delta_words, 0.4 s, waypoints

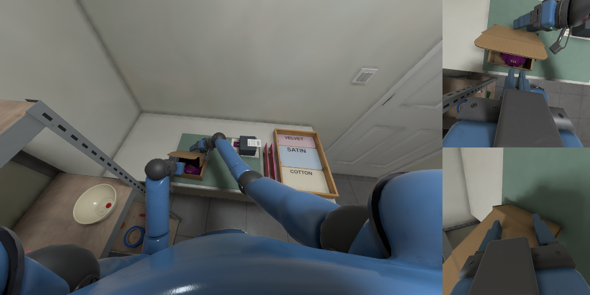R -159 786 530, -66 73 17, 75 62 22, 68. L -199 646 341, 8 86 51, 99 0 -16, 10. Base. Head -7 55. Camera 896, 0 82 57, 100 0 0

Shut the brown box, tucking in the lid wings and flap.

R down 1 near 1 tipaway 1 tipright 1 L right 24 up 16 away 12 tipnear 3 cw 1 close 9 B500500500 E504500
